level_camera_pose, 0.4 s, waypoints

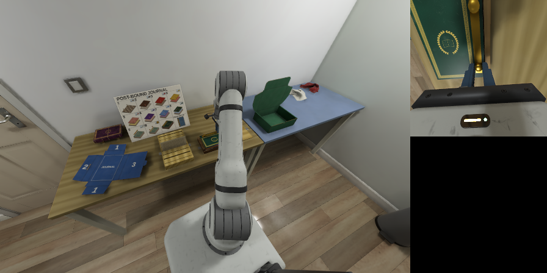R 91 680 708, 0 100 0, -40 0 92, 16. Base. Camera 758, 0 72 69, 100 0 0
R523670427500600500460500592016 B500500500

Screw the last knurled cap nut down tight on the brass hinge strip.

R523670427500600500554500584000
